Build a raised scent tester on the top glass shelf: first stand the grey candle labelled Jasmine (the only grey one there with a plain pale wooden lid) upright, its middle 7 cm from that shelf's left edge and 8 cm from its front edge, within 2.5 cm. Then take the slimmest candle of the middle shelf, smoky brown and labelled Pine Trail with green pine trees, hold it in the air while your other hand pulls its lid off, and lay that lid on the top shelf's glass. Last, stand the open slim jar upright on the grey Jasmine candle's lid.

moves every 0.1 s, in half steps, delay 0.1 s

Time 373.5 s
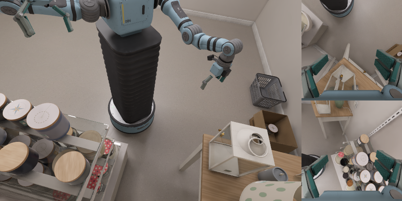C555 R430577367531578445445467423120e373576414 L597652388500600500585500553120e567612436

hold
R504500500501500497500
R516500496504498491500
R538500492510496479500
R564500486517494462500
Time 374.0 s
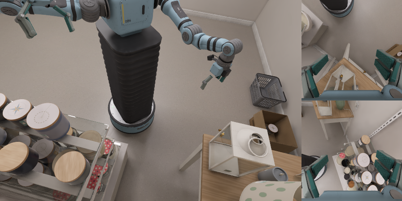C555 R431577367533578446444470423120e373576413 L597652388500600500585500553120e567612436

R588496483525494447500
R607488477537494432500
R621476473551496419500e526538445
R625460464566502404500e531552442
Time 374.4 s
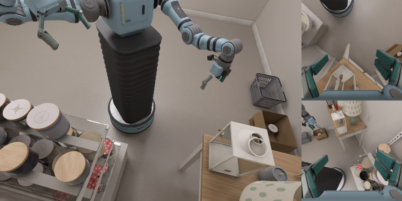C555 R451577363566567466444513418120e376580404 L597652388500600500585500553120e567612436

R616446446585508393500
R596440414604516383500
R562454373621524379500
R519484325640534374500
